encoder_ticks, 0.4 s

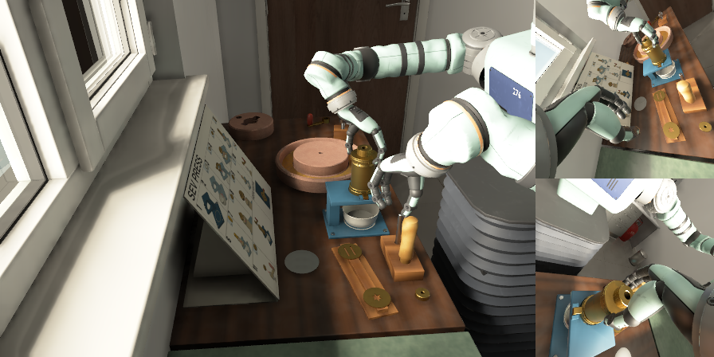R joints 93 28 -56 79 151 -108 -32, 453 46 192, 0 1 -100, -74 68 1, 56, tips 13 5 104, 18 74 105, 3 73 105. L joints 41 90 -7 107 139 -89 3, 467 332 251, 0 0 -100, -58 82 0, 25, tips 13 -20 104, 18 -58 105, 3 -58 105. Torso joints 184. Base. Camera 667 903 661, 0 -86 -52, -100 3 -5
3101,2372,1409,2946,3764,815,1688,56,13,5,104,18,74,105,3,73,105,2514,3074,1968,3268,3629,1033,2079,25,13,-20,104,18,-58,105,3,-58,105,184,0,0,2048

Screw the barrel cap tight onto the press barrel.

3070,2446,1412,3085,3586,1017,1876,39,14,25,103,17,60,105,3,67,104,2515,3073,1968,3268,3630,1033,2079,25,13,-21,104,19,-58,105,3,-58,105,184,0,0,2048
